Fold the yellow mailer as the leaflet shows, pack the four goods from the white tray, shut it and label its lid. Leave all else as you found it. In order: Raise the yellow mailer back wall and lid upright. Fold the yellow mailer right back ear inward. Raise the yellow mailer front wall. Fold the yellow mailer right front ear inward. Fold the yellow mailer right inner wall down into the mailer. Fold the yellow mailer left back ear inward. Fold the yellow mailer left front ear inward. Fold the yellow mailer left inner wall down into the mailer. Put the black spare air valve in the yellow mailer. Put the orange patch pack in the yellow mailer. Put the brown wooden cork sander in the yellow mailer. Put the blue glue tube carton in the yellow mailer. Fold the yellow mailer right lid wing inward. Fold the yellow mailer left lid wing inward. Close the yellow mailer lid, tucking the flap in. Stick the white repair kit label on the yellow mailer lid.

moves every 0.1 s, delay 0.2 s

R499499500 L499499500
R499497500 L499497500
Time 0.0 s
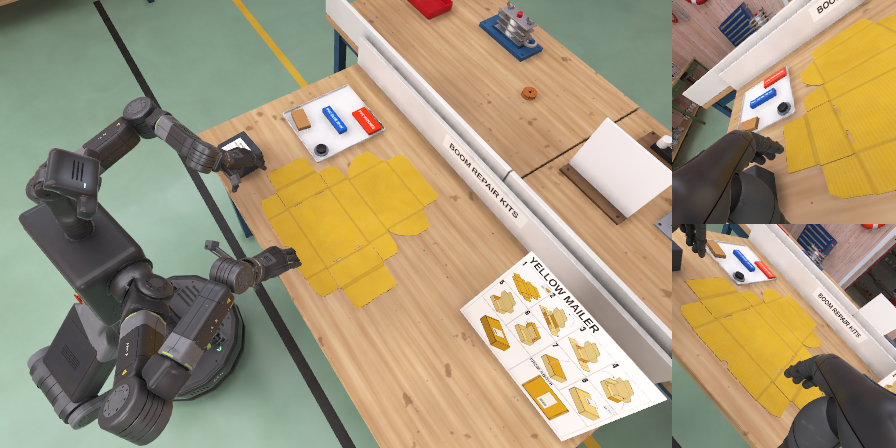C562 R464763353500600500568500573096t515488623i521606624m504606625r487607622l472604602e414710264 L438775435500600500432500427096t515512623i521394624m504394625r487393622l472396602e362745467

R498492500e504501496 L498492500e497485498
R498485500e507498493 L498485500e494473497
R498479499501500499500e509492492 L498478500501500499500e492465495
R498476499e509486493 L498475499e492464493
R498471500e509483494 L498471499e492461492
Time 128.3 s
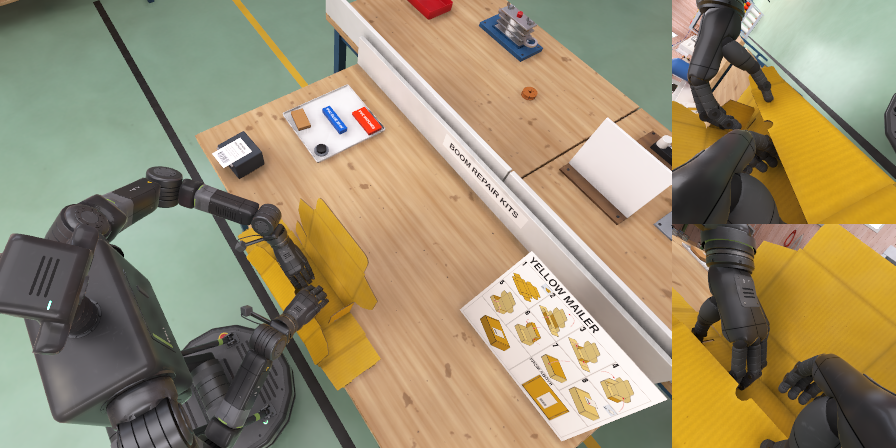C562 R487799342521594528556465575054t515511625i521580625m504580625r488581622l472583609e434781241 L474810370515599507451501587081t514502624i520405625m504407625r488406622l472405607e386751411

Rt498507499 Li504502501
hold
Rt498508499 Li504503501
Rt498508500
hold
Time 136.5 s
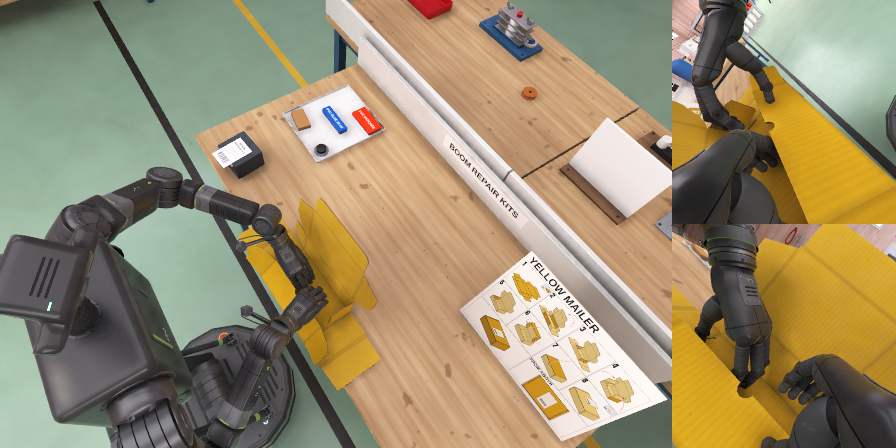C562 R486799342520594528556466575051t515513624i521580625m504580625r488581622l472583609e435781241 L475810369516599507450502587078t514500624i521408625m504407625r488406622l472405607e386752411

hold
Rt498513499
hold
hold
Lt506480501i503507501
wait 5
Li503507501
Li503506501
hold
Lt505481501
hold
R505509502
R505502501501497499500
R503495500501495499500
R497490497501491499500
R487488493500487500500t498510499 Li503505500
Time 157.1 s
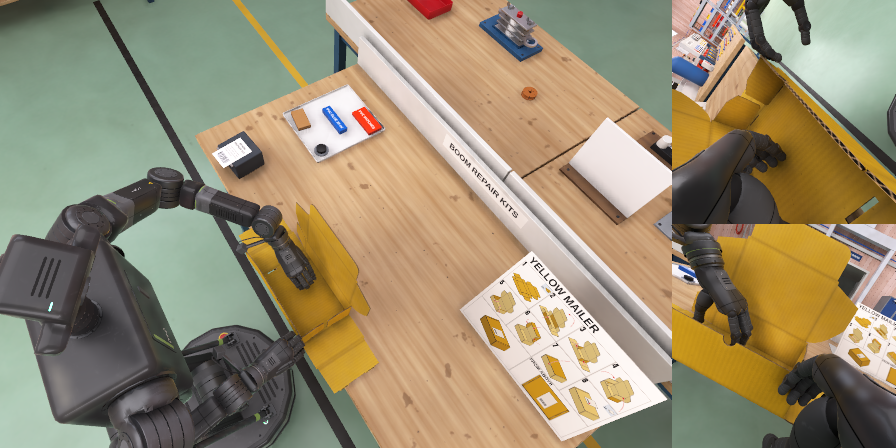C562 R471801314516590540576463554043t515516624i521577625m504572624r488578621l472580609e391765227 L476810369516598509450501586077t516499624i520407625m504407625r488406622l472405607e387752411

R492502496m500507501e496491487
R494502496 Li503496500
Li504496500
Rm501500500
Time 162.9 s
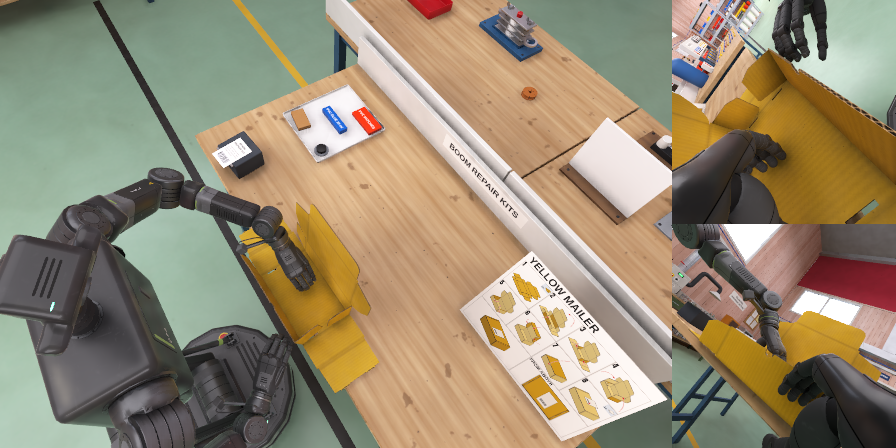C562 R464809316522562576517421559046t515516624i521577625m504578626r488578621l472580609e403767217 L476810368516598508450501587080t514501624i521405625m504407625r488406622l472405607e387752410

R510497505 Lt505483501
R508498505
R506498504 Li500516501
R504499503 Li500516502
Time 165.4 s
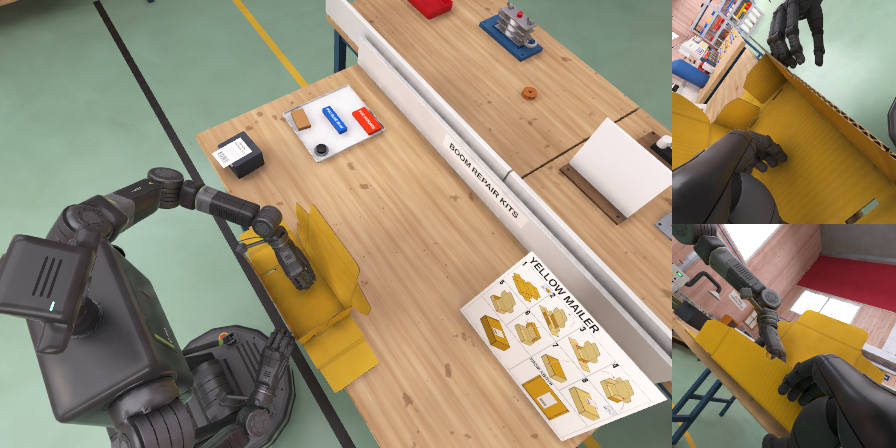C562 R466808318522561576517421559046t515516624i521577625m504578626r488578621l473579609e405768218 L476810369517598507450502587078t515501624i521409626m504407625r488406622l472405607e386752410

R507499504l499502500 Li500512501
R504499503 Li500511501
hold
Rl497504500 Li501511501
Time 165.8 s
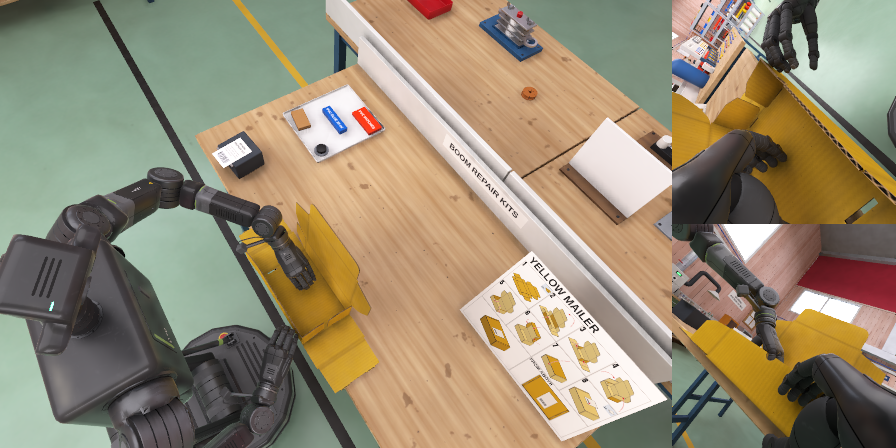C562 R468807319522561576517421559046t515516624i521577625m504578626r488578621l474577609e407769218 L475810369517598507451502587078t515500625i521408626m504407625r488406622l472405607e386752410

hold
Rl496505499 Li501510500
Rl496506499
Lt505482500
Rl496506500 Li501510501
hold
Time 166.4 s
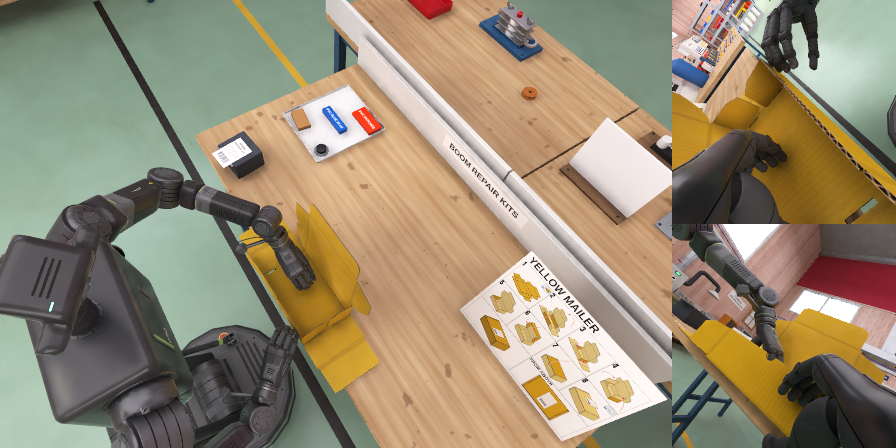C562 R468808319522561576517421559046t515516624i521577625m504578626r488578621l473578609e407769218 L476810369516598508450501587078t515500624i521408625m504407625r488406622l472405607e386752410

Rl496507500 Li501510501
Lt505482501i501510501
hold
hold
Rl497506499
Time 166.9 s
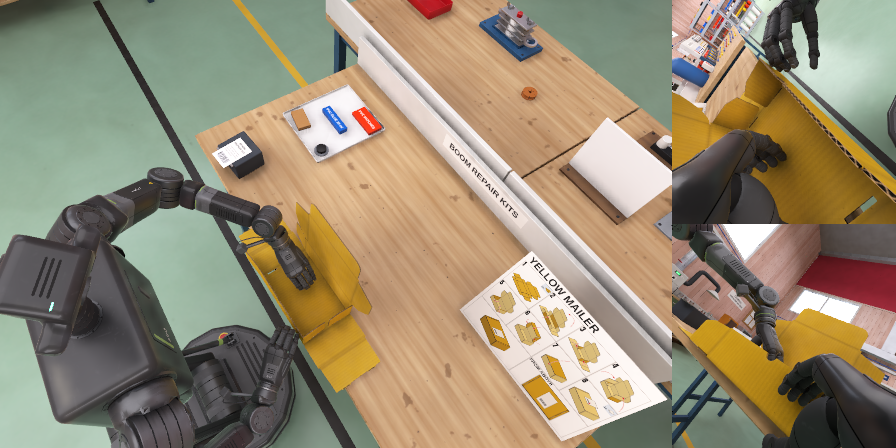C562 R468808319522561576517421559046t515516624i521577625m504578626r488578621l473580609e407769218 L476810369516598508450501587077t515500624i521407625m504407625r488406622l472405607e386752410

Li501509502
Lt505483501
hold
Li501509501
hold
hold
Lt504484501
Li501508500
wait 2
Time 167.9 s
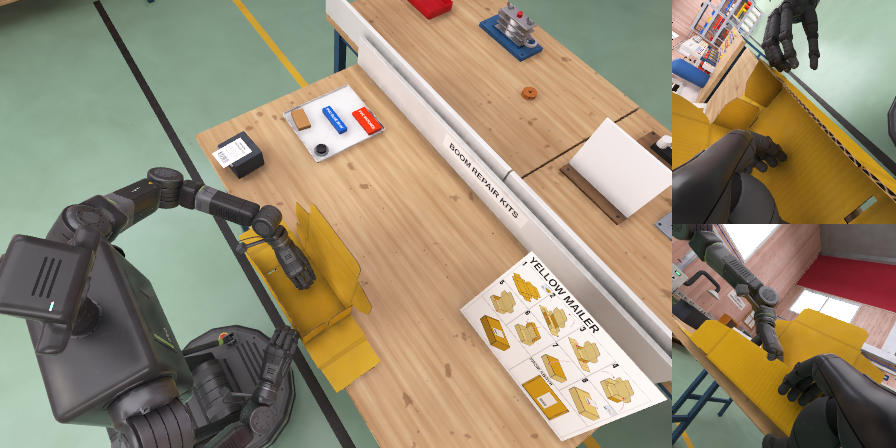C562 R468808319522561576517421559046t515516624i521577625m504578626r488578621l473580609e407769218 L476810369517598508450502587077t515499625i521408626m504407625r488406622l472405607e386752411

hold
Lt504484501
Li502508501
Lt504485501
hold
Li502507501
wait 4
Rl497505500 Lt504486501
hold
hold
Li502506501
R503500502
hold
Rl496504499
Lt504487501
hold
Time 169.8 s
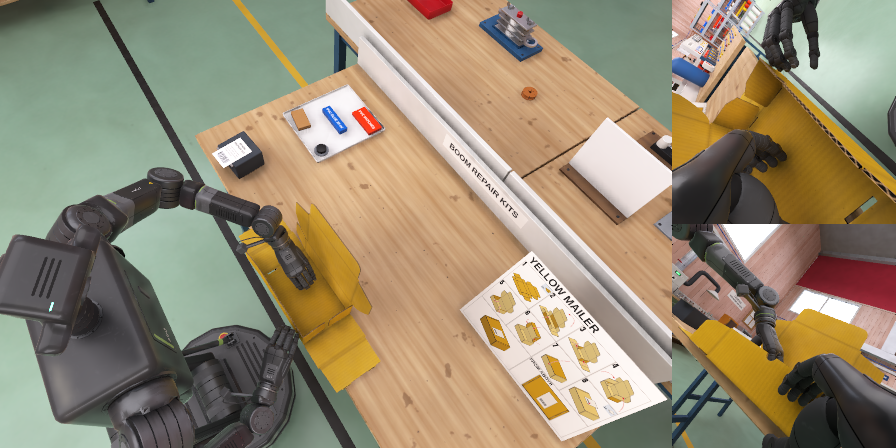C562 R468808319522561576517421559046t515516624i521577625m504578626r488578621l473580609e407769218 L476810369516598508450501587077t515499625i521407625m504407625r488406622l472405607e386752410

hold
hold
hold
Li501505501
Lt504488501
hold
Rl497504500
hold
Li502505501
hold
hold
Lt504489501i502504501
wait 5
Rl497503500 Li502503500
R502500501l498503500 Lt504490501
R501500501
R500501500
R499501499
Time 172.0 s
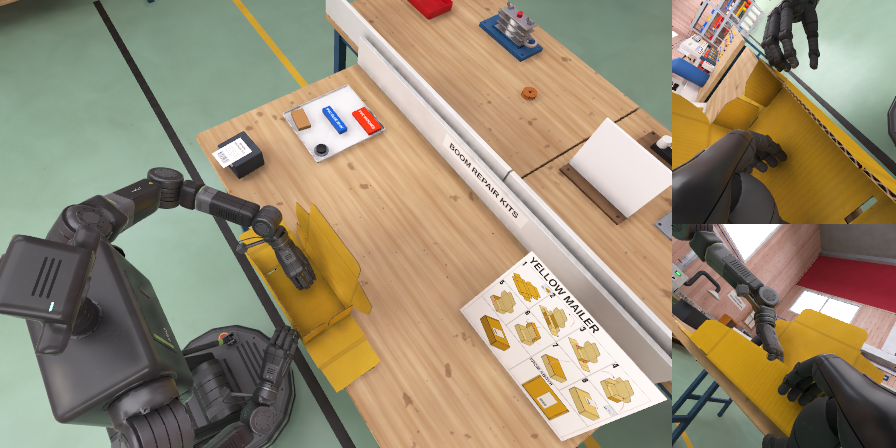C562 R468808319522561576517421559046t515516624i521577625m504578626r488578621l473580609e407769218 L476810369516598508450501587077t515500625i521407625m504407625r488406622l472405607e386752411

R498501498
R498501498l500501500
R496501497500499500500 Li502503501
R495502496l500499500
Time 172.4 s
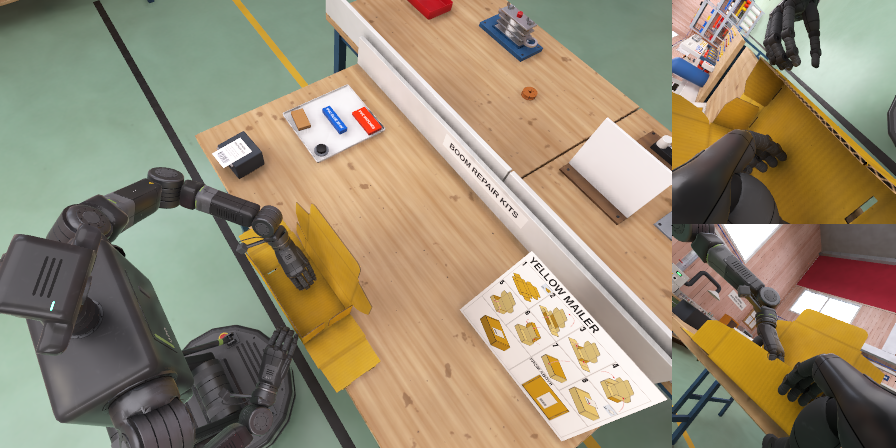C562 R467808318522561576517421559046t515516624i521577625m504578626r488578621l472582609e406768218 L476810369516598508450501587078t515500625i521407625m504407625r488406622l472405607e386752411

R492503494 Lt503491501
R491504494l500498500 Li502502501
R494502496
hold
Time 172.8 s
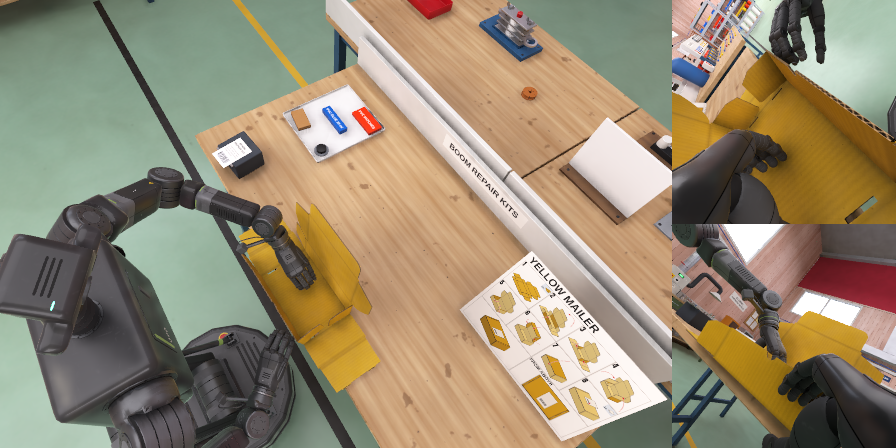C562 R464809316522561576516421559046t515516624i521577625m504578626r488578621l472581609e403766217 L476810369516598508450501587077t515500625i521407626m504407625r488406622l472405607e386752411

hold
hold
R511501483500498501500
R522501465501497500500e516495478 Li501501500
R529503454501496500500 Lt503492501
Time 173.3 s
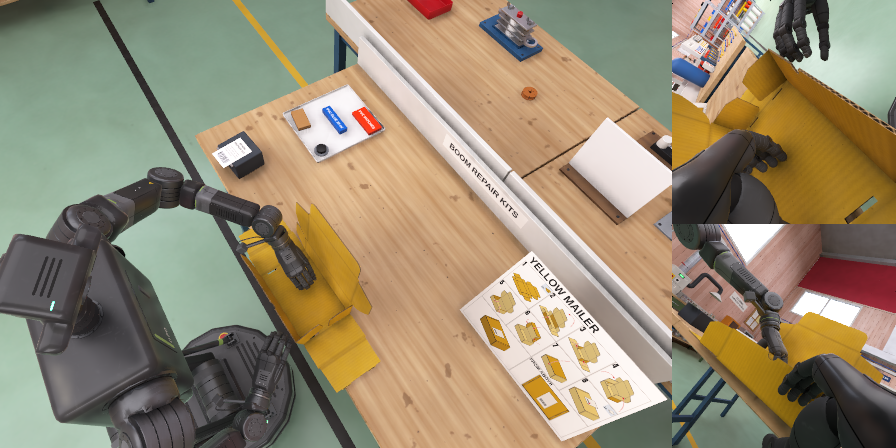C562 R463809315522561576516421559046t515516624i521577625m504578626r488578621l472581609e403766216 L476810369516598508450502587077t515500625i521407626m504407625r488406622l472405607e386752411

R529505457501496500500
R531510461501496500500
R532515465501497500500e527503494 Li502501500
R534521469502498500500e531507499
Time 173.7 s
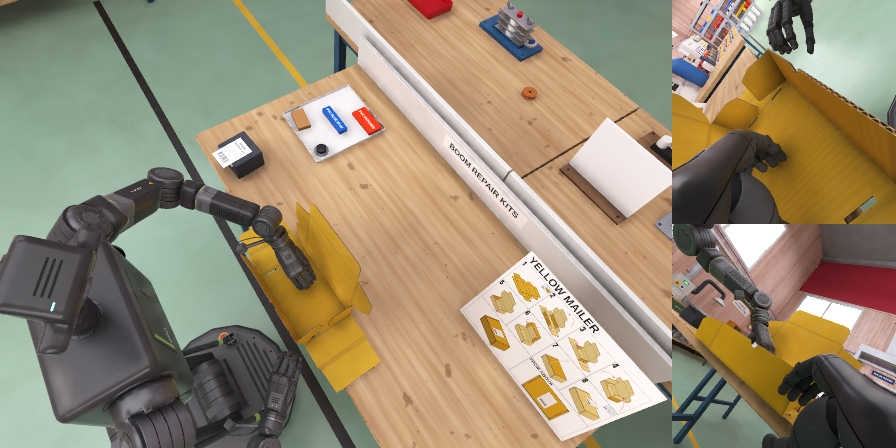C562 R474810298517560578513420559046t515516624i521577625m504578626r488578621l472581609e412765208 L476810369516598508450501587078t515500625i521408625m504407625r488406622l472405607e386752411

R535525472502498500500
R535529473502498500500
R535529475 Li502500501
R532526482501499500500
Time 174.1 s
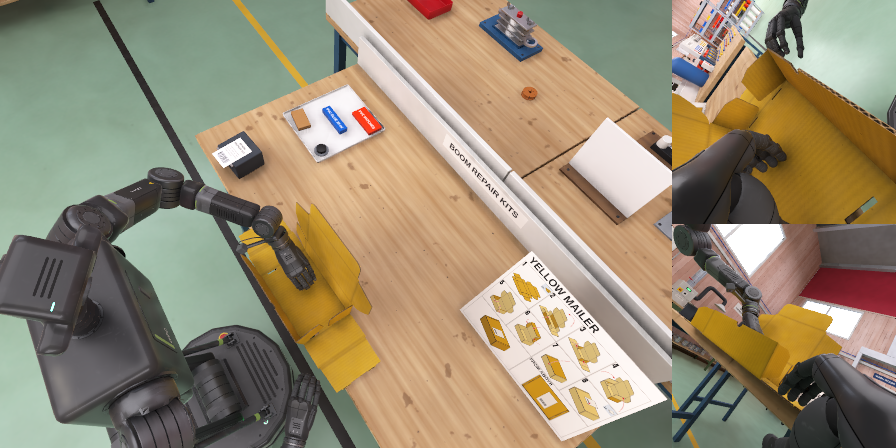C562 R487819285515557580511418556046t515516624i521577625m504578626r488578621l472581609e426769210 L476810369516598508450501587078t515500625i521407625m504407625r488406622l472405607e386752411

R528521492
R520513508500499500500 Lt503492501
R513506521
R506502520
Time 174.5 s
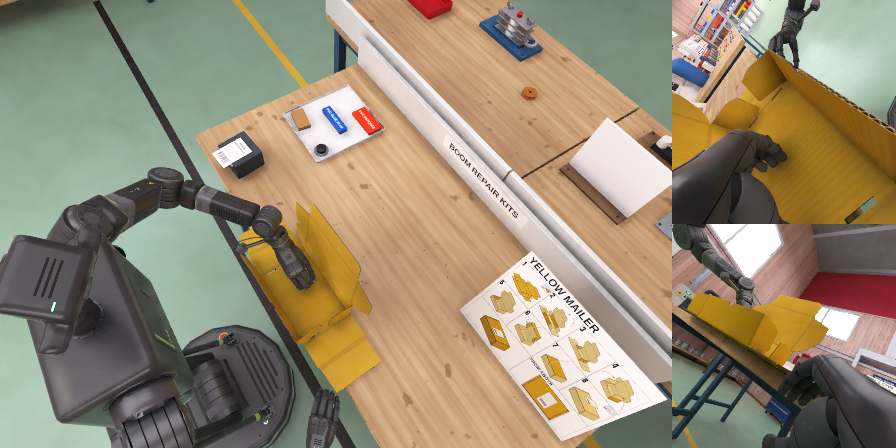C562 R499828279514556582510417555046t515516624i521577625m504578626r488578621l472581609e439773217 L476810369516598508450501587078t515500625i521408625m504407625r488406622l472405607e386752411

Li502499501
hold
Rr499499501 Li502499500
hold
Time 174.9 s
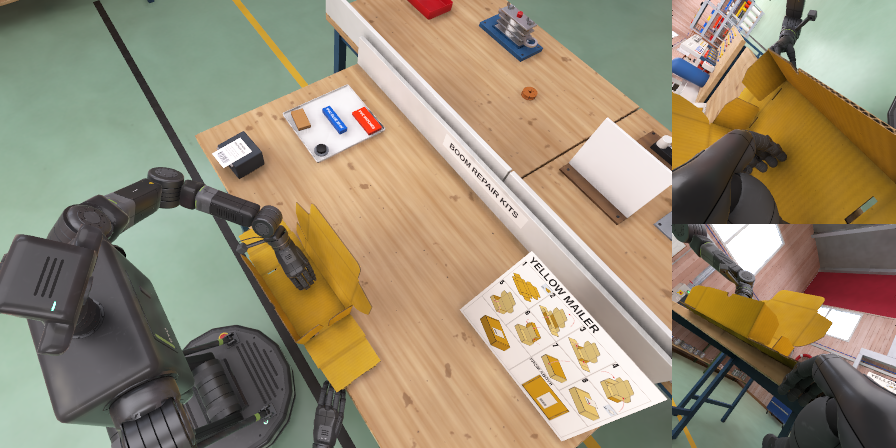C562 R501829285514556582509417555046t515516624i521577625m504578626r488578621l472581609e440774220 L476810369516598508450502587077t515500625i521408626m504407625r488406622l472405607e386752411

hold
hold
R503487502500499500500e497495490 Li502498500
R504474504500498500500e496491482 Lt503493500
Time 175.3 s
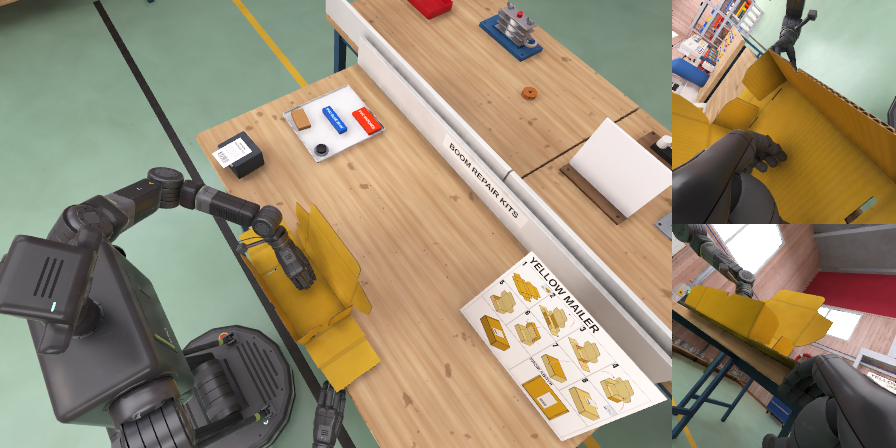C562 R501829285514556582509417555046t515516624i521577625m504578626r487577622l472581609e440774220 L476810369516598508450501587078t515500625i521407625m504407625r488406622l472405607e386752411

R506465506499495500500l500499500
R508466508498493500500
R512468511497489500500 Lt503493501
R513473512495485501500
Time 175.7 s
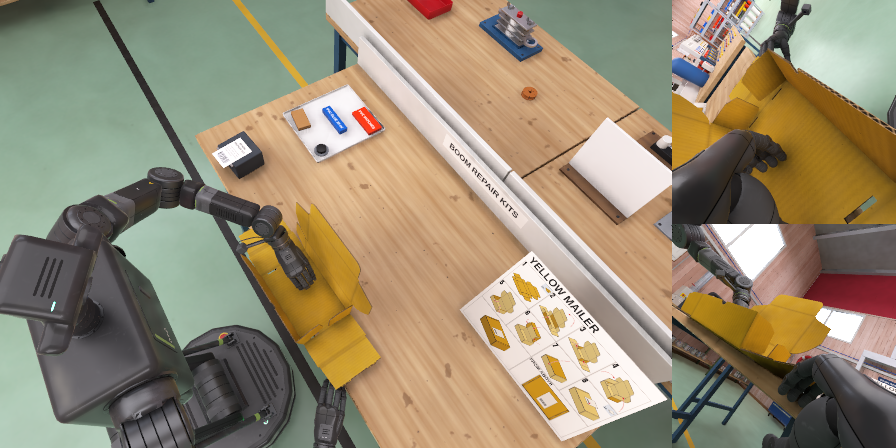C562 R502819286511556582507417556046t515516624i521577625m504577626r487577622l473579609e440770213 L476810369517598508450502587078t515500624i521407625m504407625r488406622l472405607e386752411

R516475514494482500500
R516477516493481500500
R516478518493481499500m501501499
R515479519493481499500
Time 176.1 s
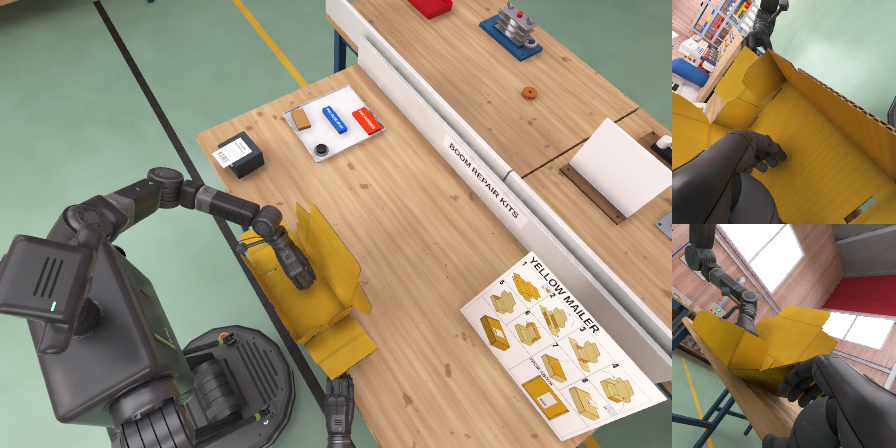C562 R506809290494562578494421562046t515516624i521577625m504577626r487577622l472579609e454766211 L476810369516598508450502587078t515500624i521407625m504407625r488406622l472405607e386752411

R513480519494483499500
R509480520496484500500e534490514 Lt503492501
R501479522499487500500 Lt503491502
R494479524502490501500 Li502497501
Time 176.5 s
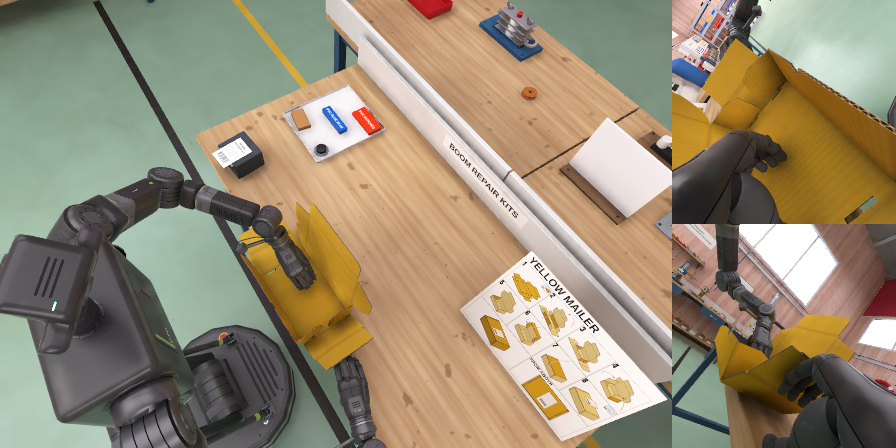C562 R511801297477569569477427565046t515516624i521577625m505577625r487577622l472579609e470762217 L476810369516598508450502587078t515500624i521407625m504407625r488406622l472405607e386752411

R489481526504492502500m499501501
R487483528504493502500 Lt503491501
R486486529503493502500m499502501
R485490531502494501500 Li502497499
